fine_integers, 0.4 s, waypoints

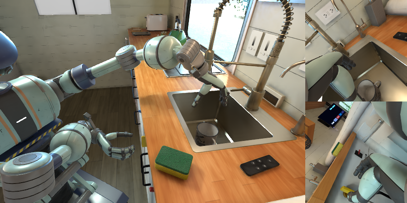R 462 167 845, 78 62 -3, 61 -78 -13, 44, tips 15 17 124, 21 76 125, 4 77 125, -12 77 122. L 708 353 988, 0 0 -100, -85 -53 0, 96, tips 15 13 123, 21 -106 124, 4 -106 126, -13 -107 122. Camera 731 -194 1336, -36 75 -56, 90 44 1
46180,16736,84545,-18647,-5213,-17242,4415,1523,1747,12425,2093,7645,12544,410,7678,12530,-1239,7741,12171,70789,35280,98842,27442,-15268,21,9600,1463,1260,12285,2123,-10588,12386,387,-10639,12558,-1286,-10658,12174

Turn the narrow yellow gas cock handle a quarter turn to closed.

45822,16953,83741,-18175,-5164,-17515,4442,1522,1679,12443,2090,7664,12546,407,7691,12485,-1242,7677,12168,70764,35311,98892,27433,-15267,36,9600,1469,1258,12286,2096,-10551,12446,395,-10592,12550,-1282,-10676,12169
